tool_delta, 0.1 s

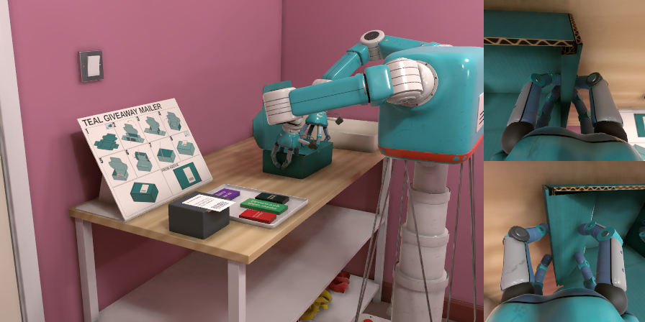R 261 471 1900, -19 96 -20, -96 -23 -18, 57, tips 0 -37 123, 36 0 123, 0 33 124, -40 0 123. L 138 497 1722, -19 98 11, 22 15 -96, 11, tips 0 12 121, 12 0 120, 0 -12 121, -12 0 121. Base. Camera 535, 0 27 96, 100 0 0

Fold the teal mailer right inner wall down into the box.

R498498506505496500501t500502499i489500499m500496497r505500499 L501501504499500500489t500475481i468501471m499536464r535501465 B500500500
